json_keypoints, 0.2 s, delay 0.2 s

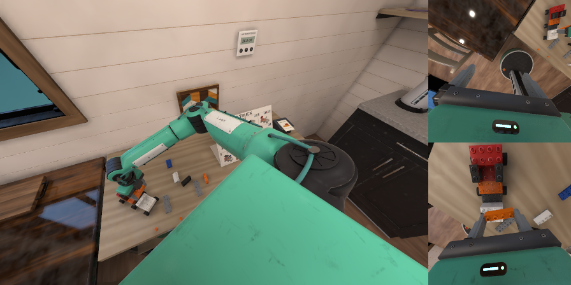R 562 -6 120, 0 -1 -100, 51 -86 1, 63. L 391 374 500, 0 0 -100, 0 -100 0, 110. Base. Head -46 49. Camera 110 -54 798, 46 -48 -75, -72 -70 0
{"right": {"points": [562.5, -4.5, 239.6, 541.4, 29.8, 119.3, 583.5, -41.3, 120.0]}, "left": {"points": [391.1, 374.4, 620.3, 391.0, 309.4, 500.3, 390.8, 439.4, 500.3]}, "base": [0.0, 0.0, 0.000], "head": [-0.800, 0.848]}

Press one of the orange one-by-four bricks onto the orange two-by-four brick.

{"right": {"points": [603.9, 38.7, 242.9, 591.6, 69.9, 122.5, 617.7, 4.9, 123.4]}, "left": {"points": [391.2, 374.6, 619.9, 391.3, 309.6, 499.9, 391.1, 439.6, 499.9]}}
